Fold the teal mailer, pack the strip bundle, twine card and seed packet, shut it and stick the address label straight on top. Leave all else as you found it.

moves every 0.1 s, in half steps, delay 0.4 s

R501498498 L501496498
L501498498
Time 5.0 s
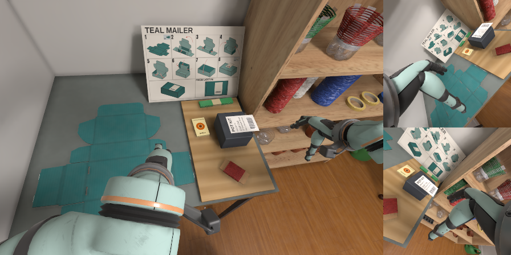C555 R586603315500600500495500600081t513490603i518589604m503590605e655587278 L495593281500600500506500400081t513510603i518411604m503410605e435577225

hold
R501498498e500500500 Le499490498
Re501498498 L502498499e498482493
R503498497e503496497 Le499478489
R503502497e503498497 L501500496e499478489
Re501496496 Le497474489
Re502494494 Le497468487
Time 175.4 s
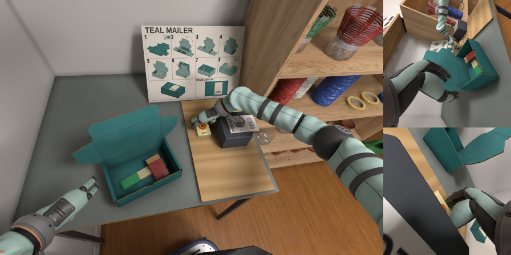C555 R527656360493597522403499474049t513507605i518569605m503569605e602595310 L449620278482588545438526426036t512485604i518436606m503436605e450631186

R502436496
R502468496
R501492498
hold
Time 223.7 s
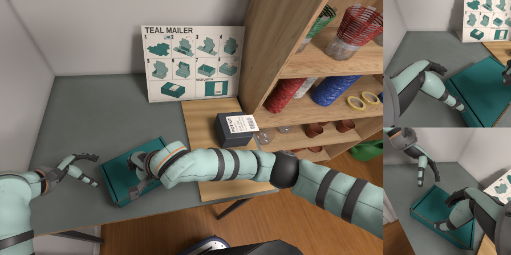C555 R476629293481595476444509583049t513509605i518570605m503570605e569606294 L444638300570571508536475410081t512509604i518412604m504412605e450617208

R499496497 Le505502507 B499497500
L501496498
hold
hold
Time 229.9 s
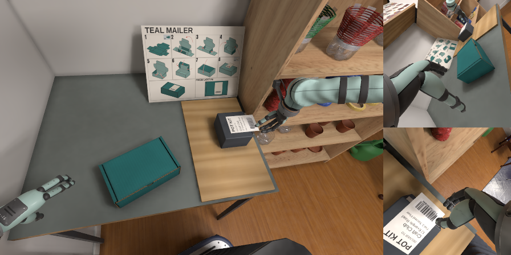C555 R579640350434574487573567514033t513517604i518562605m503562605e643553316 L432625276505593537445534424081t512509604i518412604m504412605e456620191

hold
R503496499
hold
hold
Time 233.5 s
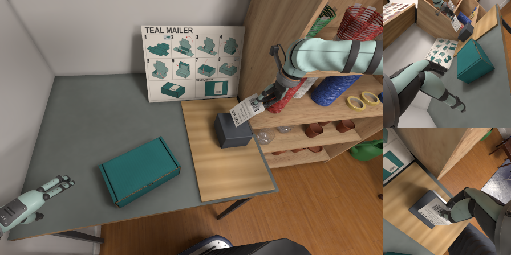C555 R566613355434574488573567514000t513535604i517541605m504542605e636541316 L432625276505593537445534424081t512509604i518412604m504412605e456620191

R463498484499442502500 L506498510500504500500t500497500m500505500
R464498482498442504500 L507498508499502497500t500496500i500505500m500505500
R464496482498442504500 L508496506499502497500t500496500i500505500m499505500
R463496484499442502500 L507496508500504500500t500496500i500505500m499505500
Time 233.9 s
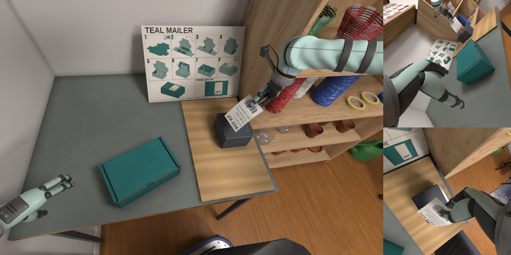C555 R561613352441574467565568535000t513535604i517541605m504542605e632544318 L432625277507593537444534425072t513503605i518420605m504417605e456620193

R462498481499442502500 L507496508500504500500t500497500i500505500m500505500
R462498481499442502500 L507496508t500497500i500505500m500505500
R462498481499442502500 L505498507499502497500t500496500i500505500m500505500
R463498480497440501500 L507498508499504497500i500505500m500505500
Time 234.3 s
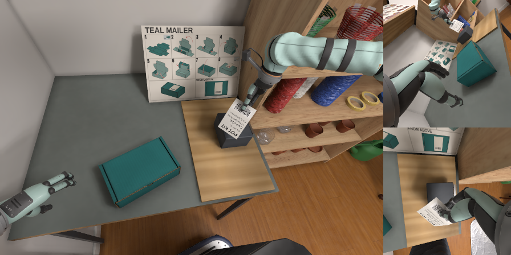C555 R553613348460572443542569559000t513535604i517541605m504542605e624547321 L434625279509593536442535426061t513499605i518426605m504423605e455620195

R463498480497440501500 L507496508498504499500t500496500i500505500m500505500
R463496480498442499500 L507496508498504499500t500496500i500505500m500505500
R463498480498442499500 L507498508t500496500i500505500m500505500
R461498479498442499500 L507498508500502500500t500496500i500505500m500505500
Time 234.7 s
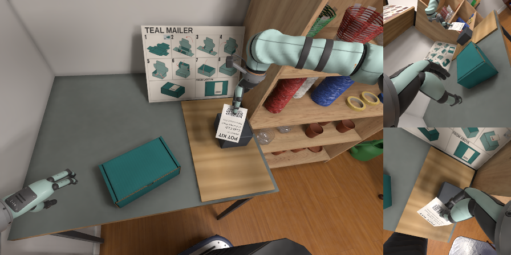C555 R545613344489571430512570570000t513535604i517541605m504542605e613551322 L435625281511593535441535427052t513495605i518432605m503429605e455619197

R462498477500442500500 L507496508500504500500t500496500i500505500m500505500
R465496476500442500500 L507496508501504498500t500495500i500505500m500505500
R465498476498442499500 L507496508499502497500t500495500i500505500m500505500
R465498476498442499500 L507496508498502499500t500495500i500505500m500505500
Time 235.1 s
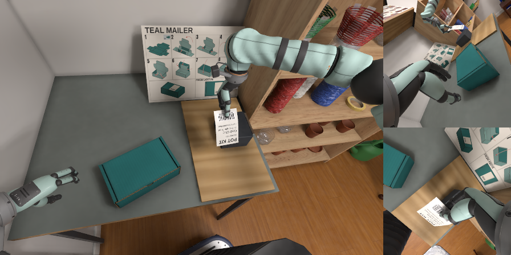C555 R537613340522569431480572566000t513535604i517541605m504542605e599555322 L436626284513593534439535428041t513491605i518438605m503435605e454618199

R466498474498442499500 L507496508500504500500t500495500i500506500m500505500
R466498474498442499500 L509496509501504498500t500494500i500506500m500505500
R466496474501442498500 L509496509499504497500t500494500i500506500m500505500
R469496473501440498500 L507496508t500494500m500505500
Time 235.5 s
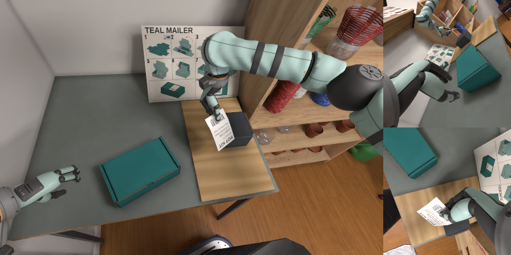C555 R530613336551568447453573550000t513535604i517541605m504542605e586558318 L437626286515593533438535430030t513486605i518444605m503441605e454617202

R469498473501440498500 L507496508500502500500t500494500m500505500
R469498476501442498500 L509498509498504499500t500494500m500505500
R470496474501442498500 L509498509t500494500m500503500
R470498474502442496500 L507496508500502500500t500494500
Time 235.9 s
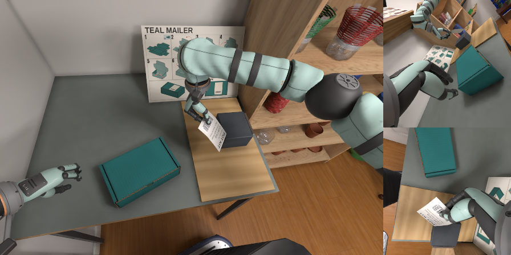C555 R522613332570567474438574524000t513535604i517541605m504542605e575560313 L438626288517593532437536431017t513479605i518451606m503447605e454617204

R470498474501442498500 L507496508500504500500t500495498i500503499m500502499
R473498473501442498500 L507496508498504499500t500497500i501500500m500500499
R475498474501442498500 L509496509499502497500t500499500i500499500
R472498475501440498500 L509496509501502498500i500499500m500499500
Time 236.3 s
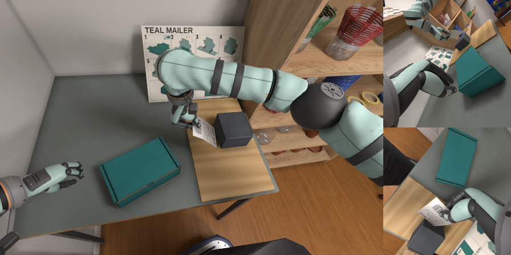C555 R514613327575566508435575494000t513535604i517541605m504542605e566562307 L439626290518593531435535432007t513473605i517453606m503453606e453616206

R474498476501442498500 L507496508500504500500
R475498474501442498500 L507496508498504499500
R474498476503440499500 L507496508
R476500477503442499500 L509498509500502500500
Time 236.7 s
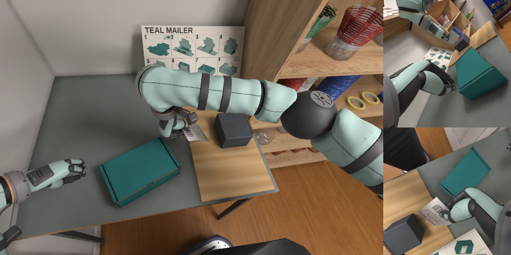C555 R507613323565564541445577467000t513535604i517541605m504542605e561563303 L440626292520593530434536434002t513468605i518454605m503454605e453615208

R477500480503442499500e496508496 L509498509500504500500
R477502480503442499500 L507496508499504497500
R477502480502442501500 L507496508
R477500480502442501500 L509496509500502500500
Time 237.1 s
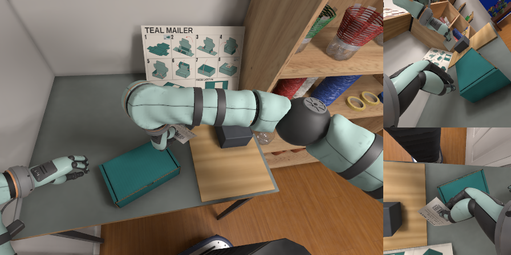C555 R499613319540563567467578447000t513535604i517541605m504542605e559566301 L441626294522593529433536435002t513468605i518454605m503453605e453614211

R476500481504440500500 L509496509500504500500
R476502481504440500500 L508496506498504499500
R476504481502442501500 L507496508
R477514484502444501500 L509496509498502499500
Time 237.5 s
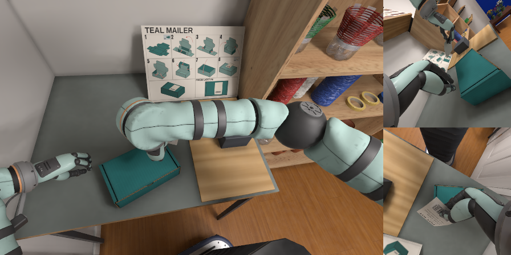C555 R492614315507561579493579439000t513535604i517541605m504542605e559568301 L443626296524593528432537437002t513468605i518454605m503453605e453613213

R483544489502458501500 L509496509499504497500
R491570491502474501500 L507496508
R501556489502486501500 L507498508500502500500
R509528487500496500500 L507498508500504500500
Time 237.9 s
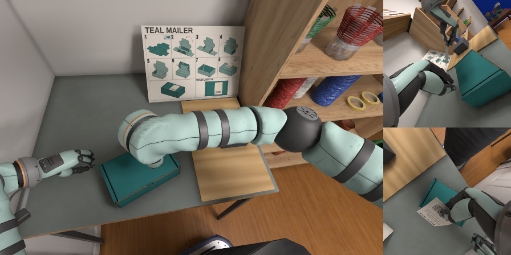C555 R484615311472559575521580444000t513535604i517541605m504542605e560572301 L444626298525593527431536438002t513468605i518454605m503453605e453612216

R512516486 L507496508500504500500
R513514487 L509496509498504499500
R512514490 L509498509
R508514493 L507496508500502500500
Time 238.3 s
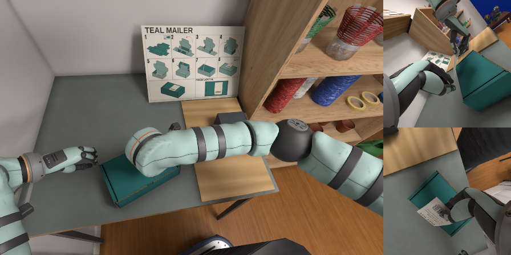C555 R481627308455558567533581452000t513535604i517541605m504542605e562581300 L445626300527593525430537439002t513468605i518454605m503453605e453611218

hold
R504500497 L504496500
hold
hold
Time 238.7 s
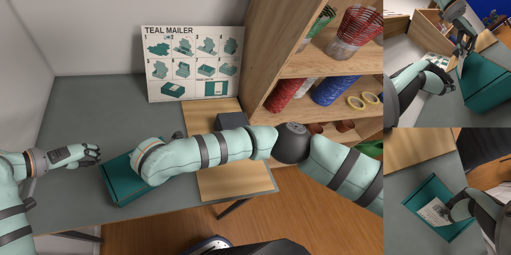C555 R483631306455559567533581451000t513535604i517541605m504542605e563583300 L446626303528593524428537441002t513468605i518454605m503453605e453610221

hold
hold
R504496500
hold
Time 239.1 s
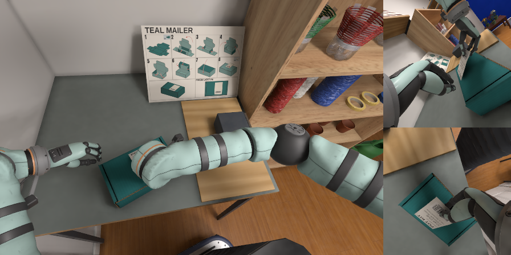C555 R483632305455559567533581451000t513535604i517541605m504542605e563584300 L447626303529593524428537442002t513468605i518454605m503453605e454609222

R504496500
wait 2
R504506497 L526504511
R502514496500502500500 L548510524
R504516497 L557512528e531520522
R506514496 L556512527
R504508496 L534506517
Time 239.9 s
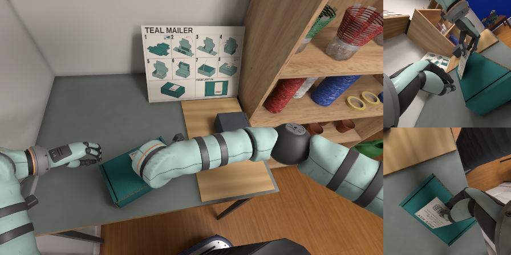C555 R483632305455559567533581451000t513535604i517541605m504542605e563584300 L447626303529593524428537442002t513468605i518454605m503453605e454609222

L513498504501500498500
hold
hold
R504502496 L504506504
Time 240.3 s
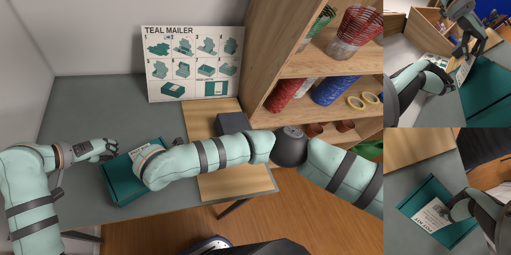C555 R483636305456559568532581451000t513535604i517541605m504542605e563586299 L457630309529593524428537441002t513468605i518454605m503453605e460614225

R505506494 L510514512
R505508494 L513514513
R504508496 L513514511
L506508505
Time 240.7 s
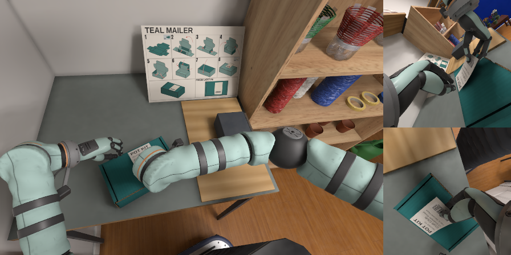C555 R483637305456559568533581451000t513535604i517541605m504542605e563587299 L459630310529593524428538442002t513468605i518454605m503453605e460614225

hold
hold
hold
L529502519
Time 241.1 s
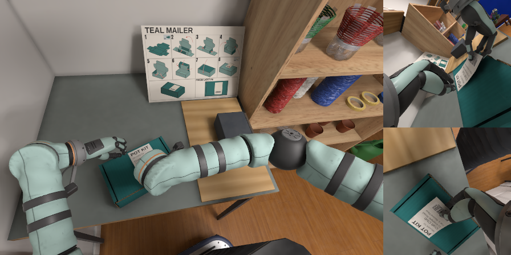C555 R484639304456559568532581451000t513535604i517541605m504542605e563588298 L461634313529593524428538442002t513468605i518454605m503453605e462614228

L555510538
L561520543
Rt505529483i497477487m500489494 L553528537
L532528520
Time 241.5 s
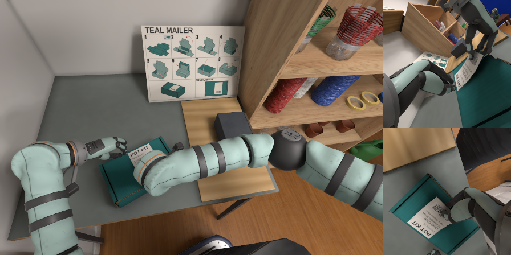C555 R484639303456559568532581451000t513535604i517541605m504542605e563588298 L461634313529593524428538442002t513468605i518454605m503453605e462614228

L512522504
L502510496
L504504497
L505496498t499504501
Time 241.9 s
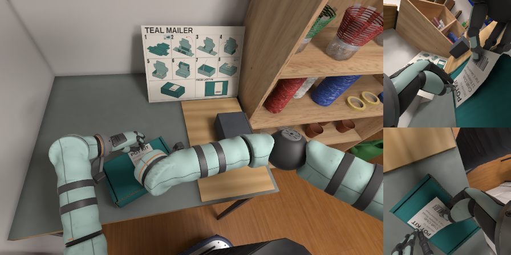C555 R484639304456559568532581451000t513535604i518541605m504542605e563588298 L473640322530593523428538442002t513468605i518454605m503453605e469615234

L506490496t499505501
L512488486t499505501
L519490476t500503501
L515502478t501500500
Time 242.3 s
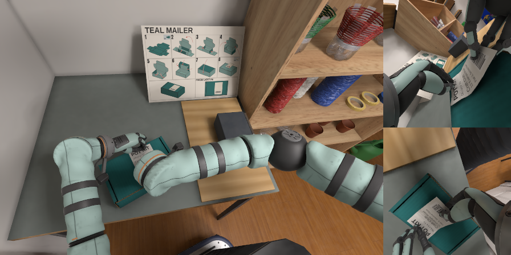C555 R484639303456559568532581451000t514535604i518541605m504542605e563588298 L473642322529593524428538442000t513465604i518454605m503453605e470616234

L508512488t501499500
L504510497
L503508499
hold
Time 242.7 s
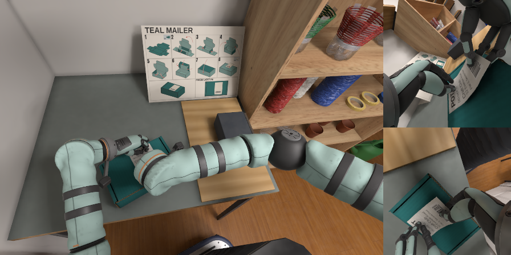C555 R484639304456559568532581451000t513535604i518541605m504542605e563588298 L476641319529593524428538441003t512470605i518454605m503453605e470618231

hold
Rt503523489i497483492m500492496 Lt501505502
Rt501508497i499494498m500497499 Lt501506502
Rt500499500i500501500m500501500
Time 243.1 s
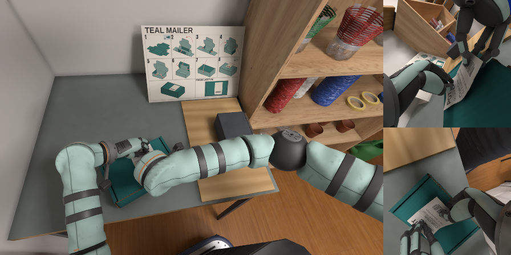C555 R484639303456559568532581451000t513535604i518541605m504542605e563588298 L476642318529593524428538442000t512465603i518454605m503453605e471619230

Rt500499500 Lt501507502
Rt500499500i500503501m500502500 Lt501508502
Rt500499500i500506502m501503500
Rt500496499i500509500m501508500 Lt501509502
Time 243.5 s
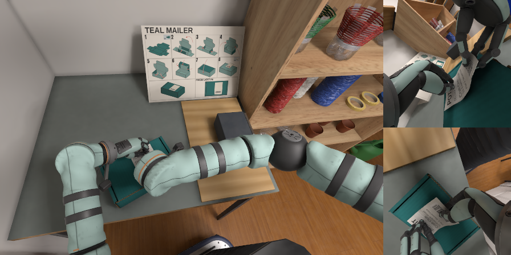C555 R484639303456559568532581451000t513533604i518541605m503542606e563588298 L476642318529593524428538442000t512465603i518454605m503453605e471619230

Rt500489500i500514499m500512500 Lt501509503
Rt500487500i500521496m500513499 L504506500t501510503
Rt500491501i499519496
Rt500497500m500507500 Lt499510502
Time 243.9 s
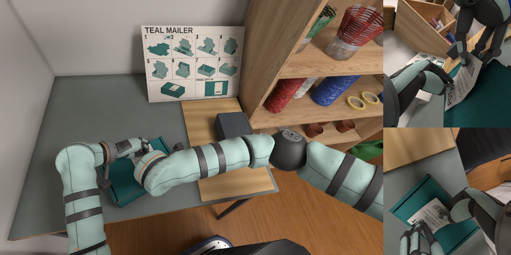C555 R484639303456559568532581451001t513531604i518544606m504545606e563588298 L476642318529593524428538442000t513465603i518454605m503453605e471619230

Ri500501502m499507501 Lt498511502
Ri500497503m499506501
Ri501497503m499506501
R503498499m500507501 Lt498512503
